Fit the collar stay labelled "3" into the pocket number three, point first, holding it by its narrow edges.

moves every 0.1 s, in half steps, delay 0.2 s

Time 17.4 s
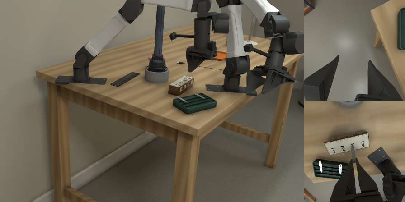C525 R542622588508600503553494585009 L592618532475581447460541582075

hold
hold
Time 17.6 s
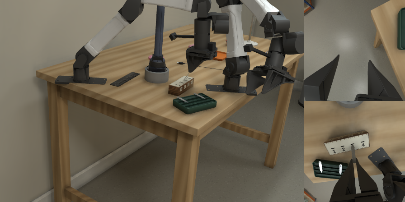C525 R542622588508600503553493584009 L592618532475581447460541582075

R489500506502498504500
R485498510
R480498513501498506500
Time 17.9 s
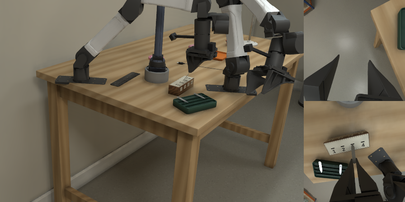C525 R542622588508600503553493584009 L592618532475581447460541582075

R477496512501498506509
R479496511501498506500
